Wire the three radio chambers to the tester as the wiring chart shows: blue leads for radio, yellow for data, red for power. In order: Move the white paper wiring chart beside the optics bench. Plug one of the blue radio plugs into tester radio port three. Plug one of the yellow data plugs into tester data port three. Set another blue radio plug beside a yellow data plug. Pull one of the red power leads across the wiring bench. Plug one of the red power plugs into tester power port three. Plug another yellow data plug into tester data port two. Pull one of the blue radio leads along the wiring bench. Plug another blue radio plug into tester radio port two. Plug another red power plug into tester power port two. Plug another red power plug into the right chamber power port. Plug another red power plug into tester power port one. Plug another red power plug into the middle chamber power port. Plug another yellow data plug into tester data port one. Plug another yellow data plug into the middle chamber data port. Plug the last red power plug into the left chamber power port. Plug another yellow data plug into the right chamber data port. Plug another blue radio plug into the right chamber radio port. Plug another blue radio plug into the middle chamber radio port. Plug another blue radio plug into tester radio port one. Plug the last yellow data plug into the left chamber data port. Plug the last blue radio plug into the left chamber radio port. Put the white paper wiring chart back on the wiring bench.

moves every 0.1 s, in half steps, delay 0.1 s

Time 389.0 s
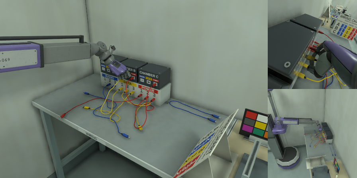C527 R482634548517593534580507440000t518534604i519560604m507532570r492529564l483530557e434582525

R501504506506500499500t502516491
R505502508508500498500
R507500511508500498500t503516491
R508500514508500498500
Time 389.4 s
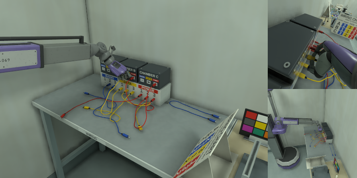C527 R482634549518591537580508440000t516535604i520559603m507532570r492529564l483530557e434583525

R508500517
R510500518
R508500517
hold
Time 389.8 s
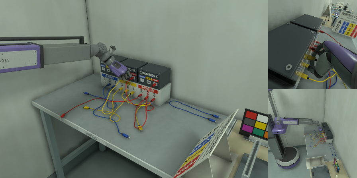C527 R483634550519590540579510440000t516535604i520559603m507532570r492529564l483530557e435583525

hold
hold
hold
hold
